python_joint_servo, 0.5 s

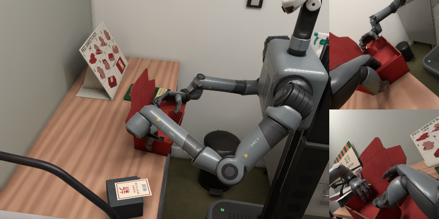R joints -11 26 -8 115 102 -36 -9, 498 -93 88, 10 96 -25, 94 -2 33, 67, tips 22 9 125, 28 92 125, 6 92 125, -17 97 120. L joints 28 28 -20 93 76 -90 -63, 538 115 34, 0 -8 -100, 14 99 -8, 10, tips 17 -35 122, 25 -62 124, 6 -63 124, -14 -66 120. Torso joints 661. Base. Camera 389 1145 931, 8 -82 -56, -99 -14 6
right.servo_j([-0.189, 0.456, -0.145, 2.000, 1.783, -0.622, -0.162])
right.gripper.move(0.067)
right.move_thumb(0.022, 0.009, 0.125)
right.move_index(0.028, 0.092, 0.125)
right.move_middle(0.006, 0.092, 0.125)
right.move_ring(-0.017, 0.097, 0.120)
left.servo_j([0.492, 0.491, -0.347, 1.620, 1.318, -1.577, -1.104])
left.gripper.move(0.010)
left.move_thumb(0.017, -0.035, 0.122)
left.move_index(0.025, -0.062, 0.124)
left.move_middle(0.006, -0.063, 0.124)
left.move_ring(-0.014, -0.066, 0.120)
torso.move(0.661)
base.move(0.000, 0.000, 0.000)

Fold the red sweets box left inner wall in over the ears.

right.servo_j([-0.188, 0.452, -0.150, 1.967, 1.789, -0.630, -0.153])
right.gripper.move(0.074)
right.move_thumb(0.017, 0.002, 0.124)
right.move_ring(-0.016, 0.093, 0.121)
left.servo_j([0.476, 0.471, -0.274, 1.548, 1.427, -1.572, -1.194])
left.gripper.move(0.000)
left.move_thumb(0.019, -0.055, 0.114)
left.move_index(0.024, -0.048, 0.120)
left.move_middle(0.006, -0.055, 0.121)
left.move_ring(-0.014, -0.062, 0.120)
torso.move(0.660)
